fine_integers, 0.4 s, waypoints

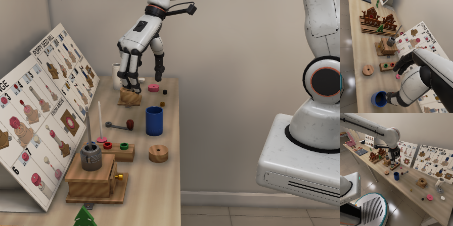R 569 19 206, -6 -8 -99, 35 93 -10, 74, tips 21 19 177, 34 114 178, 9 114 178, -14 57 93, -31 55 85. Base. Camera 105 914 606, 35 -82 -45, -91 -40 2
56884,1922,20638,-5501,-30405,1414,7384,2133,1861,17673,3353,11383,17835,851,11367,17797,-1385,5746,9347,-3061,5514,8482,0,0,0

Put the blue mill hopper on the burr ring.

56711,-3259,13215,-4224,-30825,2033,7373,2165,1812,17671,3352,11398,17836,848,11369,17793,-1387,5748,9292,-3042,5559,8456,-2,-3,-1
